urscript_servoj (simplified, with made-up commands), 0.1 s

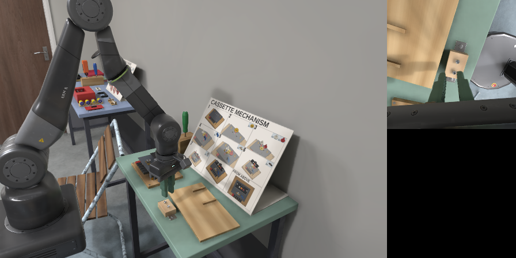R joints 4 36 108 1 35 -117, 440 -92 72, 1 1 -100, -93 -38 -1, 19. Torso joints 483. Camera 165 -759 607, 44 80 -40, 88 -47 2
servoj([0.0740, 0.6358, 1.8848, 0.0161, 0.6142, -2.0432])
rq_move(211)
set_torso([0.483])

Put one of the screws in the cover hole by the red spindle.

servoj([0.1215, 0.6682, 1.8950, 0.0026, 0.5729, -2.1060])
